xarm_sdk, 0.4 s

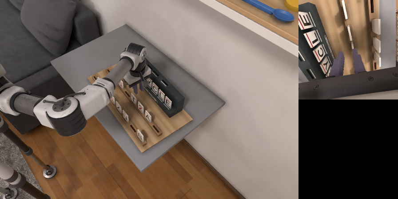R 741 -141 151, 1 0 -100, -100 -5 -1, 21. Base. Camera 422 -733 987, 32 50 -81, 84 -54 0
arm.set_servo_cartesian([741.5, -140.8, 151.1, -179.6, 0.1, -87.2])
arm.set_gripper_position(160)
base.move(0.0, 0.0, 0.0)

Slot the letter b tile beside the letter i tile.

arm.set_servo_cartesian([695.1, -222.9, 136.9, -179.8, 0.0, -87.3])
base.move(0.1, -0.1, 0.0)
